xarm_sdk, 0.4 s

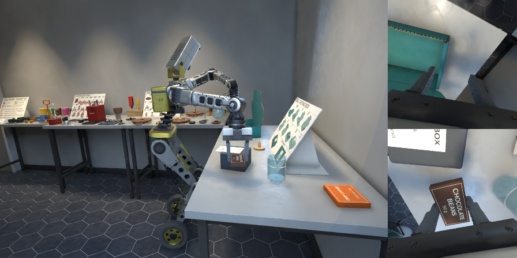R 341 -720 88, -2 -17 -99, 99 -11 0, 55. L 464 112 127, 18 0 -98, 0 100 0, 70. Base. Camera 221 -1571 418, -5 97 -23, 100 4 -6
right.set_servo_cartesian([341.2, -719.8, 87.9, -179.9, 9.6, 83.6])
right.set_gripper_position(425)
left.set_servo_cartesian([463.9, 111.9, 126.5, 179.9, 10.3, 179.8])
left.set_gripper_position(542)
base.move(0.0, 0.0, 0.0)

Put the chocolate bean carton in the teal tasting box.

right.set_servo_cartesian([357.2, -656.8, 123.7, -179.5, 9.5, 93.4])
right.set_gripper_position(347)
left.set_servo_cartesian([464.1, 111.9, 126.5, 179.9, 10.3, 179.8])
